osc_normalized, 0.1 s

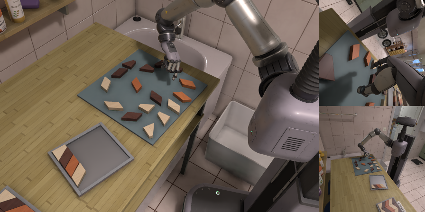R 407 -281 866, 16 22 -96, -68 73 5, 42, tips 13 2 104, 13 76 105, 6 36 62, -9 34 55. Base. Camera 350 564 1618, 6 -66 -75, -98 -18 8

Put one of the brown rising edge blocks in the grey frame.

[-0.040, -0.100, -0.020, 0.003, -0.028, 0.131, -0.04, 0.000, 0.000, 0.000, 0.000, 0.000, 0.000, 0.000, 0.000, 0.000, 0.000, 0.000, 0.000, 0.000, 0.000, 0.000]
